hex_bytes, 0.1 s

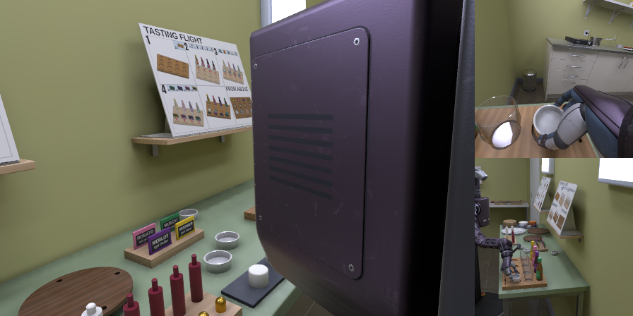R 344 275 1008, -22 85 48, 90 0 43, 34, tips 12 8 104, 13 72 105, 5 38 53, -9 36 47, -18 35 43. Base. Camera 1178, -1 18 98, 100 4 0

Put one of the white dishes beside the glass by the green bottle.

7FE7F881180E800808C37800800800800800800800800800800800800800800800800800800
